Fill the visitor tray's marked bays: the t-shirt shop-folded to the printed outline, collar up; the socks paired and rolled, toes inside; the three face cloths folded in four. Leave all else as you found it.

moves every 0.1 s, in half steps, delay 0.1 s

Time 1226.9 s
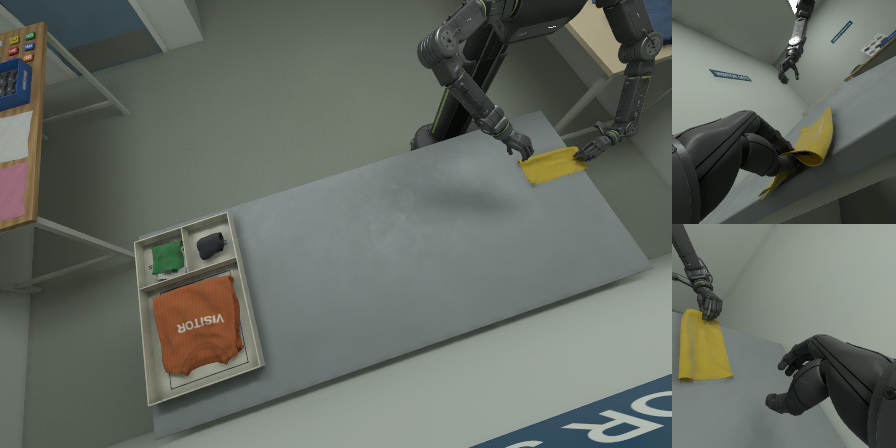C570 R654750406533593482581462455034t512516605i518563605m503563605r489563602l477565592e568675455 L738792427439570464561571536000t513468605i519457606m503459607r489461602l476460591e774729504

Lm500497500r500497500l500498500
Lm500497500l500498500
Lr500497500
Lm500497500l500498500
Lm500497500r500497500l499497500
hold
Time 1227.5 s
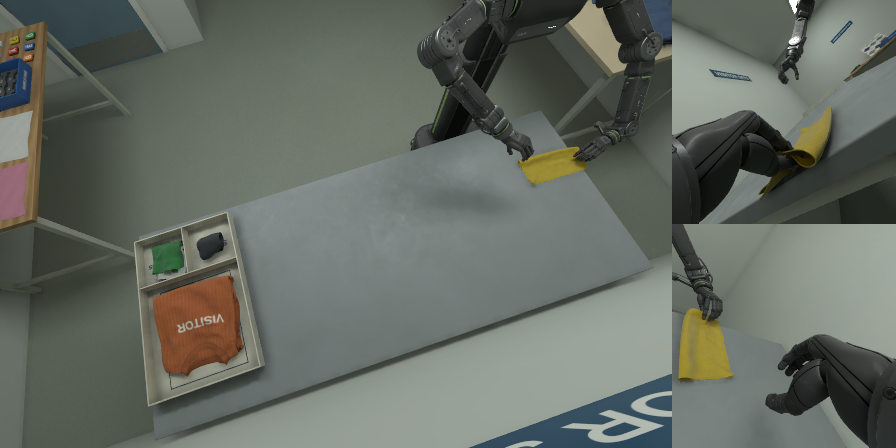C570 R654750406533593482581462455034t512516605i518563605m503563605r489563602l477565592e568675455 L738792427439570464561571536000t510465604i519457606m503452607r489456602l476457591e774729504

Lm500497500r501497500l499496501
Ll499496501
Lr501497500l499496501
Lm500500499l500497500
Lr500498500l500497500
Lm500501499r500498500l500497500
Lm500501499r500498500l500496500
Lr500498500l500496500
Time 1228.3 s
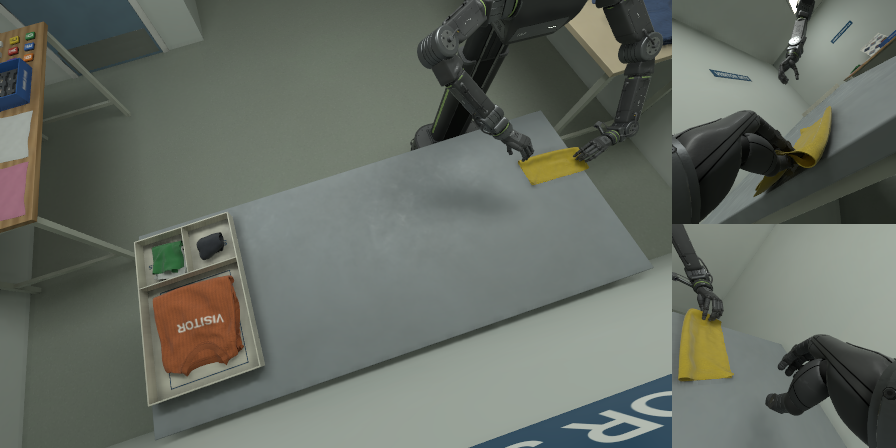C570 R654750406533593482581462455034t512516605i518563605m503563605r489563602l477565592e568675455 L738792427439570464561571536000t510464604i519457606m503449606r490451602l474448592e774729504

Lr500498500l500496500
Lr500498500l500495500
Lr500498500l500495500
Lr499498500l500495500
L498494502502500498500r499498500l500495500
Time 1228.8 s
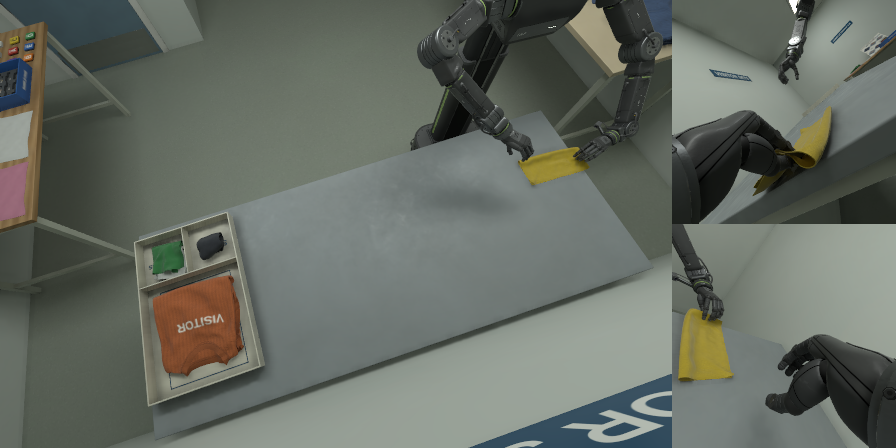C570 R654750406533593482581462455034t512516605i518563605m503563605r489563602l477565592e568675455 L738792427439570464561571536000t510464604i519457606m503449606r490448602l474443592e774729504

L494482501503498494500r500497500
L490468499507498487500r500497500l501497500
L486452497510496483500
L482442496514496479500l502499500
L475438494516494474500
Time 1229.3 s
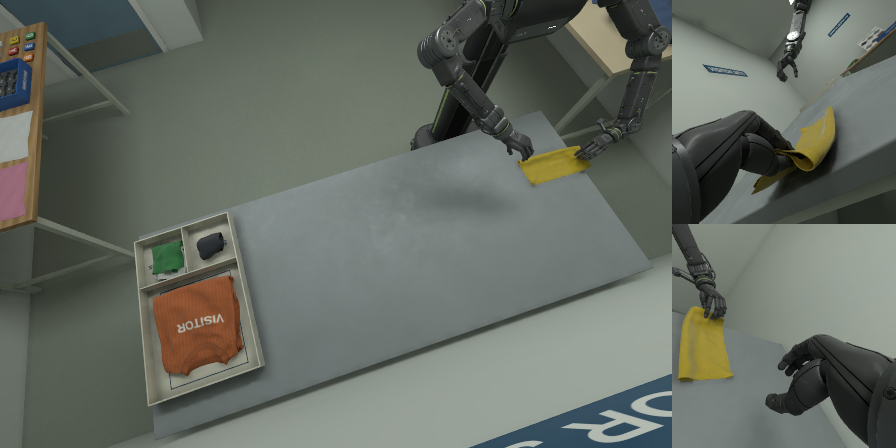C570 R654750406533593482581462455034t512516605i518563605m503563605r489563602l477565592e568675455 L737788427444575466564566539000t510464604i519457606m503449606r490444602l475436592e779724506

L469438491517492472500
L465438489519490470500l501500500
L463436488519488472500
L461434488520484474500
L458430486520480478500
